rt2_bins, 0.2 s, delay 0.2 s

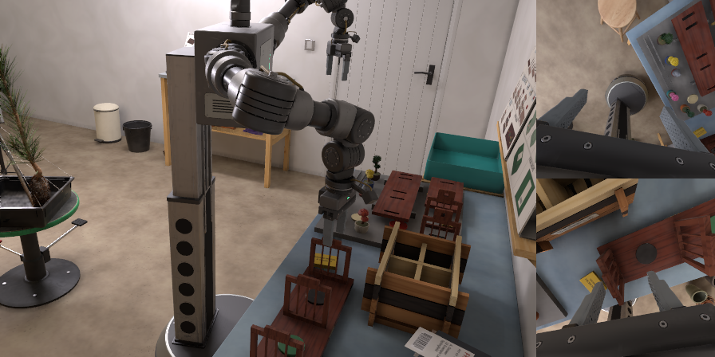R 386 -449 183, 1 0 -100, -41 -91 -1, 64. L 359 360 424, 0 0 -100, 50 -87 0, 110. Base. Camera 342 -1396 732, -12 91 -40, 99 15 4

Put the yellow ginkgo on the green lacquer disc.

0 146 160 132 128 128 146 107 128 128 128 128 128 128 0 128 128 128
